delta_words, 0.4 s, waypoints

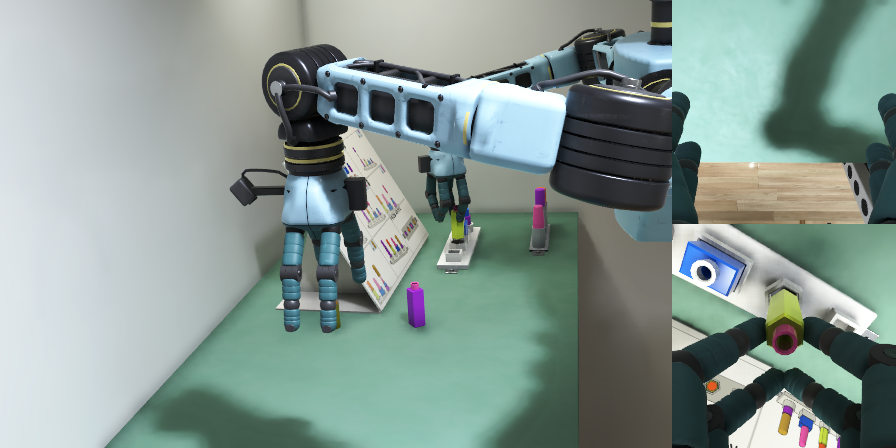R 178 497 1673, 0 100 0, 26 0 -96, 16, tips 19 -15 130, 19 17 131, -19 6 128, -19 -6 128. L -37 333 867, 0 100 0, 25 0 97, 112, tips 19 66 131, 19 -66 131, -19 -66 131, -19 66 131. Base. Camera 582, -2 29 96, 100 8 0

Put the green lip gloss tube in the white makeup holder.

R left 1 down 8 away 1 tipnear 1 close 15t500510496i500484493m500494497r500506497 L tipaway 0 B500500500
